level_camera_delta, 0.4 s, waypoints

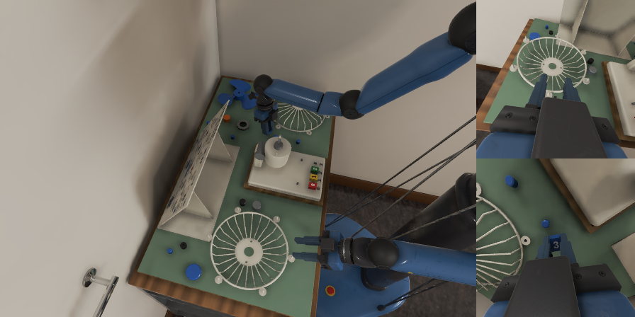R 126 943 795, 15 98 -13, -68 0 -74, 20. L 179 854 267, -84 50 21, 24 0 97, 34. Base. Camera 1806, 0 82 57, 100 0 0

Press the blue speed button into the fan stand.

R532464468499563499480 L500500500 B500500500
